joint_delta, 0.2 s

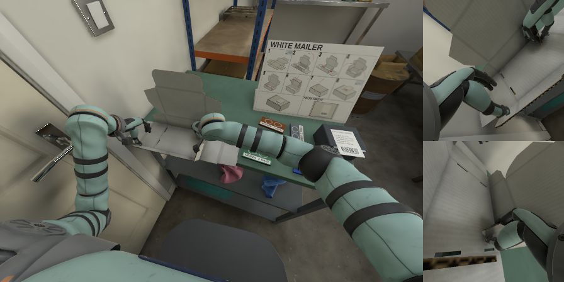R joints 74 10 -68 80 53 -70 57, 496 161 14, 16 0 -99, 65 75 10, 0, tips 11 33 102, 17 42 104, 3 44 104. L joints 13 28 23 134 83 -132 54, 405 353 83, 3 0 -100, -100 3 -3, 49, tips 13 -6 105, 18 -68 105, 3 -68 106. Torso joints 236. Base. Camera 135 17 501, 57 15 -81, 21 -98 -3

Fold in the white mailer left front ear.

R496496495485493513493500t504514495i500490496m500496499 L452483571510471529462494t500498500i500504500m500501500 T499 B500500500
